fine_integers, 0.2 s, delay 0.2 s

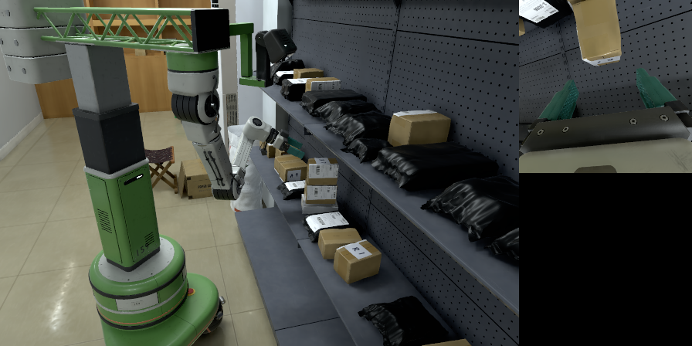R 420 544 287, 77 45 -45, -50 86 1, 94. Camera 1021 -780 867, -47 77 -43, 85 52 0
42030,54423,28717,-5290,19888,3382,9400

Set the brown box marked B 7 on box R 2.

39135,52729,28939,-5256,19882,3339,9400
